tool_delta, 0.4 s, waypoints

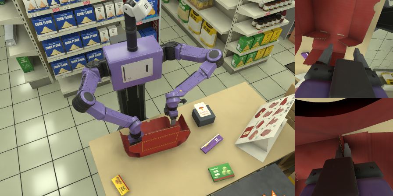R -76 1348 697, 9 95 -29, -96 0 -28, 7. L 134 1257 868, 1 100 0, -29 0 96, 68. Base. Camera 2181, -1 77 64, 100 1 0

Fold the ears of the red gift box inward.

R500500508500499499493 L500496502500500500500 B500500500
